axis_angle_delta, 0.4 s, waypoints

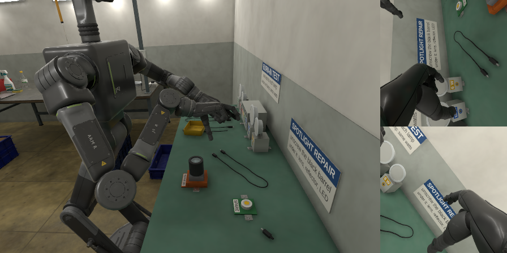R 443 -51 252, 54 1 -84, 77 40 49, 96, tips 15 -12 123, 24 105 124, 6 106 125, -10 40 66, -22 39 60. L 422 218 173, 50 38 -77, -61 79 0, 41, tips 15 -8 125, 15 -85 125, 6 -44 74, -10 -40 66, -21 -39 60. Base. Camera 428 -756 587, -13 90 -42, 99 12 -6

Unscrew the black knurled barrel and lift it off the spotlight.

right position: -8.0 2.9 -5.2; rotation: 0.16 0.92 -0.37 29.4; thumb: 0.0 0.0 0.0; index: 0.0 0.0 0.0; middle: -0.1 0.0 0.0; ring: 0.0 0.0 0.0; little: 0.0 0.0 0.0
left position: 0.0 0.0 0.0; rotation: 0.93 -0.30 -0.20 0.1; gripper: 4.0; thumb: 0.0 -0.1 0.0; index: 0.0 0.0 0.0; middle: 0.0 0.0 0.1; ring: 0.0 0.0 0.0; little: 0.0 0.0 -0.1
